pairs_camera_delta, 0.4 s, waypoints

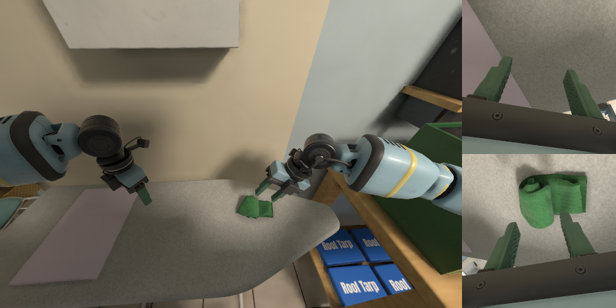R 114 129 492, -46 66 59, 88 39 25, 51. L -275 121 459, -1 77 64, 85 34 -40, 66. Base. Head 2 40. Camera 1391, 0 -76 -64

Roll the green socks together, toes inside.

R: position x=-50 y=-9 z=-2 rotation rx=-1.8 ry=+17.5 rz=-20.7 | L: position x=-1 y=+0 z=+1 rotation rx=+0.0 ry=+0.1 rz=-0.1 | base forward=+0 left=+0 turn_left=+0.0
